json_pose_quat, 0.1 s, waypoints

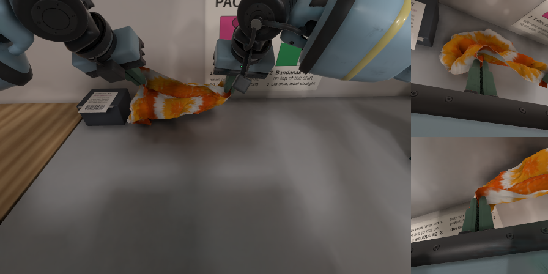R 664 -62 151, 50 13 -86, -6 99 12, 2. L 644 152 182, 62 -17 -76, 0 -98 22, 2. Base. Head 0 42. Camera 242 0 364, 74 0 -67, 0 -100 0
{"right": {"position": [0.664, -0.062, 0.151], "rotation": [0.258, -0.013, 0.964, 0.066], "gripper": 0.002}, "left": {"position": [0.644, 0.152, 0.182], "rotation": [0.104, 0.939, 0.036, 0.327], "gripper": 0.002}, "base": [0.000, 0.000, 0.000], "head": [-0.002, 0.732]}

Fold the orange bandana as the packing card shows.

{"right": {"position": [0.634, -0.082, 0.221], "rotation": [0.284, 0.002, 0.956, 0.078], "gripper": 0.003}, "left": {"position": [0.624, 0.153, 0.242], "rotation": [0.110, 0.932, 0.040, 0.342], "gripper": 0.001}, "head": [-0.017, 0.737]}
